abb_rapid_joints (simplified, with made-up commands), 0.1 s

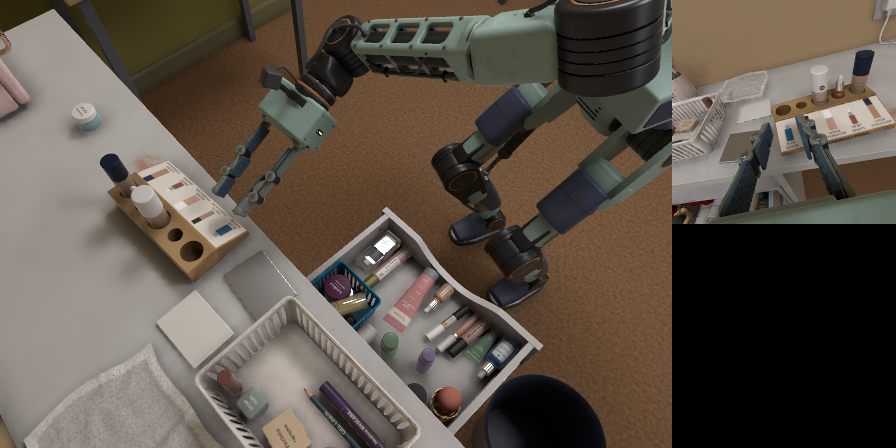R joints -38 78 -64 108 -27 -76 -116, 717 14 310, 83 33 -45, 37 -93 2, 39. Torso joints 301. Base. Camera 717 458 921, -17 -47 -86, -92 39 -3
MoveAbsJ [-37.8,77.8,-64.2,108.3,-27.4,-76.4,-115.9], v10, fine, tool0;
g_MoveTo 39.5;
Set_torso [301.0];
Set_base [0.0,0.0,0.0];

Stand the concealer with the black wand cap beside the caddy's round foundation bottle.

MoveAbsJ [-44.3,75.3,-68.0,113.5,-36.9,-76.4,-115.3], v300, fine, tool0;
